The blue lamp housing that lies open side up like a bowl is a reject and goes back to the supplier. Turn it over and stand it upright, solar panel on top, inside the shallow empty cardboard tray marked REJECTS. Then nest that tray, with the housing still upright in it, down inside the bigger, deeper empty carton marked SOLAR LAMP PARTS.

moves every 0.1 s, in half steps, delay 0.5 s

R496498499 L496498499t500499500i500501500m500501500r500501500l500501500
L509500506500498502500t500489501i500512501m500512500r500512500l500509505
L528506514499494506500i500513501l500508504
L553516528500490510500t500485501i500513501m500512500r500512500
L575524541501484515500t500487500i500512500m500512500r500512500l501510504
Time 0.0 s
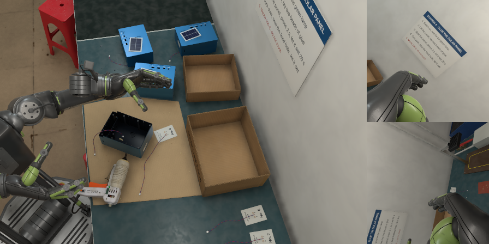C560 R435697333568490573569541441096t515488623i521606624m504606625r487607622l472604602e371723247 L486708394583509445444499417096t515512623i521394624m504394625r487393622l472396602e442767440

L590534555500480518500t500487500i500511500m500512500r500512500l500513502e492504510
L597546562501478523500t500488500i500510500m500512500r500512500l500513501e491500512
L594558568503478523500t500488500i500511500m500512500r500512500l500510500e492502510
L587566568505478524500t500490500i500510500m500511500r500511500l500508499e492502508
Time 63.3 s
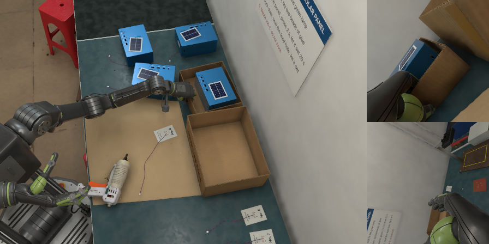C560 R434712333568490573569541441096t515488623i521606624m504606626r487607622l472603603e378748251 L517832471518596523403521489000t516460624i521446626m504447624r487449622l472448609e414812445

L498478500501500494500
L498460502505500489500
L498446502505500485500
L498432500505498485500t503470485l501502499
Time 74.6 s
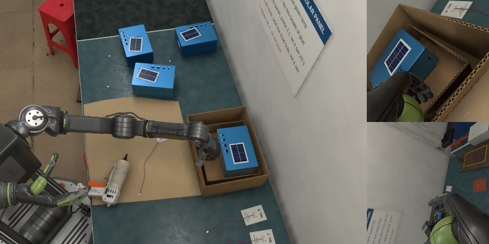C560 R434712333568490573569541441096t515488623i521606624m504606626r487607622l472603603e378748251 L533821396470595512405470501025t513475624i521435625m504435625r487434621l472432610e453786409

L498472500
Lt500499500
L496496499
Lt500499500
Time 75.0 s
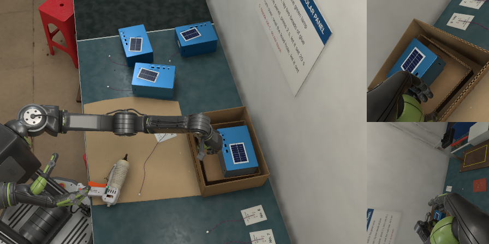C560 R434712333568490573569541441096t515488623i521606624m504606626r487607622l472603603e378748251 L533805396470595511405470500025t514475625i521435625m504435625r487434621l472432610e455779408

hold
L492488498t500511500i500488500m500488500r500489500l501489500
L484472497t500523500i500477500m500476500r500478500l499477499
L471454494501500494500t500527500i500473500r500478501l500477498
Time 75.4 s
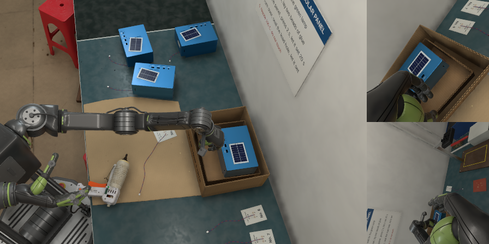C560 R434712333568490573569541441096t515488623i521606624m504606626r487607622l472603603e378748251 L533799396470595511405470500022t515473625i521435625m504435625r487434621l472432610e457775407

L455440490501500486500m500483500r500484500l501486498
L443442490501498478500m500491499r500490500l501494498
L437452490501496467500l500497499e477548548
L433460487502494462500l500497499
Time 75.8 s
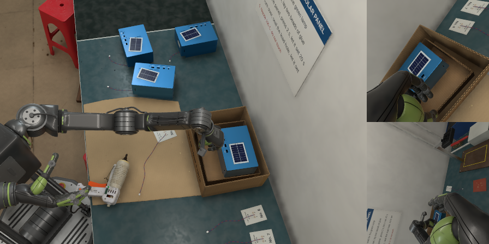C560 R434712333568490573569541441096t515488623i521606624m504606626r487607622l472603603e378748251 L532798396470595511405470500026t515474625i521433625m504433626r487432621l472430610e456775407

L425462486504494454500m500499500
L419460484503494449500
L423464485502496453500
L436470486503496460500
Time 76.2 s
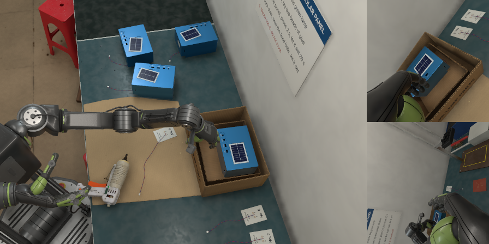C560 R434712333568490573570541441096t515488623i521606624m504606626r487607622l472603603e378748251 L524788394480597512402480499077t515500625i521406625m504408626r487408622l473407608e455780412

L453476490502496470500
L467484493502498482500
L482492496500500492500
hold
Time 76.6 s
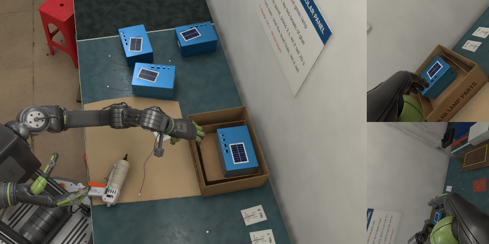C560 R434712333568490573570541441096t515488623i521606624m504606626r487607622l472603603e378748251 L512781392508599514400509496080t515501625i521406625m504406625r487405622l473405607e447791422

L498496500
hold
hold
hold
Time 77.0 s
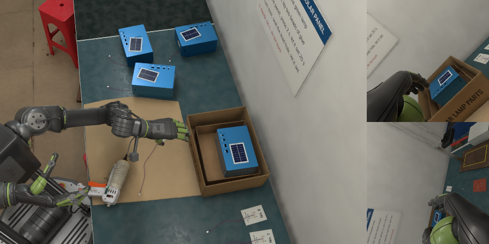C560 R434712333568490573569541441096t515488623i521606624m504606626r487607622l472603603e378748251 L501775389535592517407536493080t515501625i521406625m504406625r487405622l473404607e443796427

hold
hold
hold
hold
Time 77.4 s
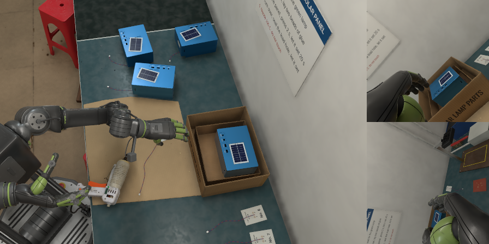C560 R434712333568490573569541441096t515488623i521606624m504606626r487607622l472603603e378748251 L500775389536592516407537493080t515501625i521406625m504406625r487405622l473404607e443796427

hold
hold
hold
hold
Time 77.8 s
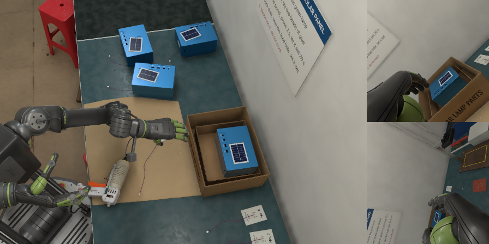C560 R434712333568490573569541441096t515488623i521606624m504606626r487607622l472603603e378748251 L500775389536592516407537493080t515501625i521406625m504406625r487405622l473404607e443796427

hold
hold
hold
hold
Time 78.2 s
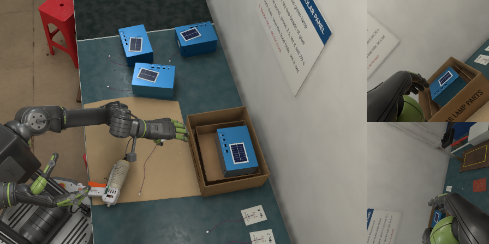C560 R434712333568490573569541441096t515488623i521606624m504606626r487607622l472603603e378748251 L500775389536592516407537493080t515501625i521406625m504406625r487405622l473404607e443796427

hold
hold
hold
hold
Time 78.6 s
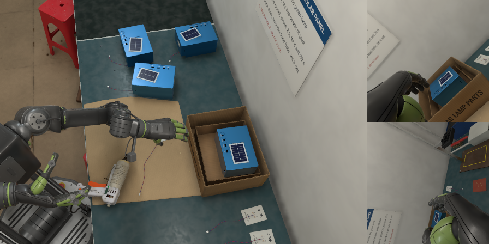C560 R434712333568490573569541441096t515488623i521606624m504606626r487607622l472603603e378748251 L500775389536592516407537493080t515501625i521406625m504406625r487405622l473404607e443796427

done
